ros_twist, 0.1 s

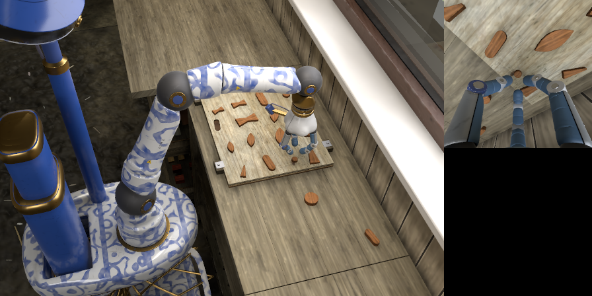R 530 21 874, 0 1 -100, 94 33 0, 24, tips 0 -20 146, 17 10 146, -17 10 146. Base. Camera 91 -846 1943, 16 64 -75, 97 -25 0

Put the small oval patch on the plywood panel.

twist: {linear: {x: 0.000, y: 0.000, z: 0.000}, angular: {x: 0.00, y: 0.00, z: 0.00}}
gripper: {position: 0.024}
thumb: {thumb_x: 0.000, thumb_y: 0.000, thumb_z: 0.000}
index: {index_x: 0.000, index_y: 0.000, index_z: 0.000}
middle: {middle_x: 0.000, middle_y: 0.000, middle_z: 0.000}
cmd_vel: {linear: {x: -0.001, y: 0.076}, angular: {z: 0.00}}
